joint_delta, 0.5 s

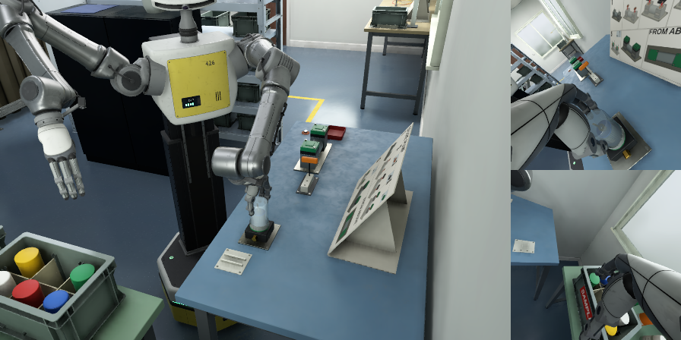R joints 12 136 -31 135 81 -20 53, 478 -477 288, 0 0 -100, 100 0 0, 104, tips 9 -10 133, 25 112 135, 7 113 135, -11 113 131. L joints 104 9 -124 51 -49 97 -9, 592 -15 115, 0 0 -100, 57 -82 0, 51, tips 13 -17 134, 25 -85 135, 5 -83 135, -11 -46 61. Torso joints 755. Base. Camera 1469 -424 841, -77 36 -53, 44 90 -4

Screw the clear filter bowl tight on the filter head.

R501500499500500501500500 L503500500500497502493506t500504500i500497500m500497500r500501501 B500500500
